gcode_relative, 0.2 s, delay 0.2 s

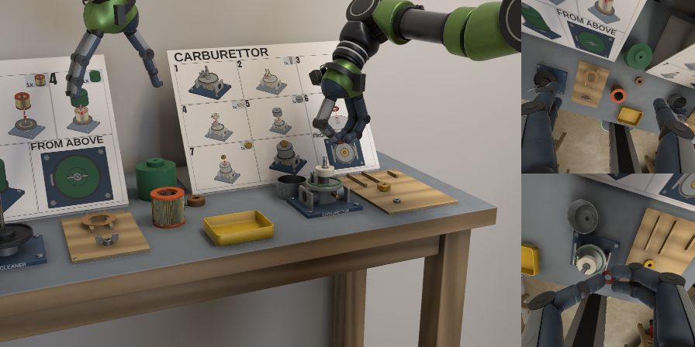R 548 -135 112, -1 5 -100, 13 -99 -5, 5, tips 0 -12 129, 12 11 130, -12 11 130. L 716 221 239, 4 0 -100, 0 -100 0, 126, tips 0 75 145, 12 -74 147, -12 -74 147. Base. Camera -308 627 423, 79 -54 -31, -57 -82 -1

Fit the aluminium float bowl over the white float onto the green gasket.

T1 G91 G1 X7.7 Y-40.4 Z-17.4 A0.7 B-0.3 C-3.9 S3.6
T2 G91 G1 X0.0 Y-0.4 Z0.1
